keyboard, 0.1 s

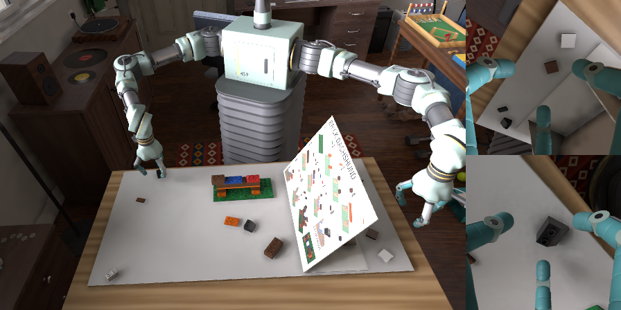R -354 857 847, 0 100 0, 95 0 30, 69, tips 0 -43 145, 37 21 145, -37 21 145. L 467 711 504, 0 100 0, -38 0 -92, 66, tips 0 41 143, 35 -20 143, -35 -20 143. Base. Camera 906, -4 68 73, 100 5 0

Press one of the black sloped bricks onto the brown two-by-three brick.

R> f3 x1
